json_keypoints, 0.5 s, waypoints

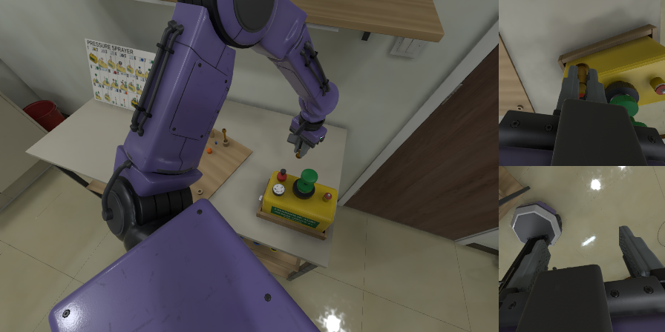R 416 -569 465, 0 0 -100, 0 -100 0, 94. L 505 251 217, 0 0 -100, -5 -100 0, 13. Base. Head 48 56. Camera 98 53 747, 37 42 -83, 74 -67 0
{"right": {"points": [416.5, -568.5, 584.8, 416.4, -511.7, 464.7, 416.5, -625.7, 464.8]}, "left": {"points": [505.3, 251.4, 337.0, 504.5, 234.7, 217.1, 506.2, 267.5, 217.0]}, "base": [0.0, 0.0, 0.000], "head": [0.839, 0.977]}

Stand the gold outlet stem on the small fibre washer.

{"right": {"points": [416.2, -568.6, 584.9, 416.2, -511.7, 464.8, 416.3, -625.7, 464.9]}, "left": {"points": [476.5, 111.4, 368.6, 471.3, 96.9, 248.7, 480.7, 124.2, 248.5]}}
